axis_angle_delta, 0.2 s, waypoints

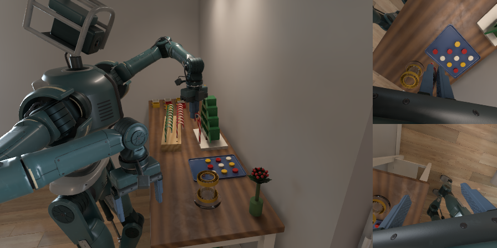R 301 -345 240, 0 0 -100, -77 -64 0, 96. L 426 140 299, -2 0 -100, 74 67 -1, 8. Base. Camera 458 -819 679, -6 91 -40, 100 6 -3

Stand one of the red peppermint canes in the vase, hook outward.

right position: 0.0 0.1 0.0; rotation: -0.66 -0.75 0.08 0.8
left position: 3.5 -12.2 -0.1; rotation: 0.02 -0.01 1.00 72.1; gripper: 0.5
base: -0.1 0.0 0.0
